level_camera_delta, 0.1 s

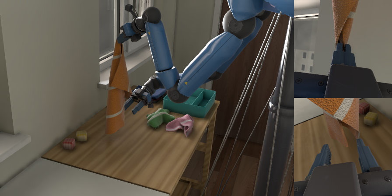R -57 736 1603, -58 41 -71, -78 0 63, 55. L -99 358 1511, -57 57 58, -74 -6 -67, 4. Base. Camera 875, 2 39 92, 100 -4 0

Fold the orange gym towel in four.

R493506490500500500490 L500500500500500500497 B500500500
